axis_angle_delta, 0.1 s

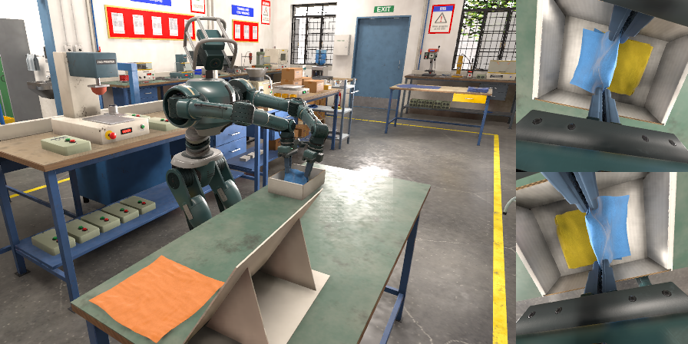R 425 70 79, 8 -3 -100, 0 -100 3, 4. L 524 67 80, -20 -3 -98, 0 100 -4, 3. Base. Camera 1130 -1326 621, -50 80 -33, 85 53 1

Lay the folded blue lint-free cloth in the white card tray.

right position: -0.1 1.6 -1.5; rotation: -1.00 -0.05 0.00 2.1
left position: 0.0 1.5 -1.5; rotation: -0.97 -0.05 0.23 2.2; gripper: 0.3
base: 0.0 0.0 0.0
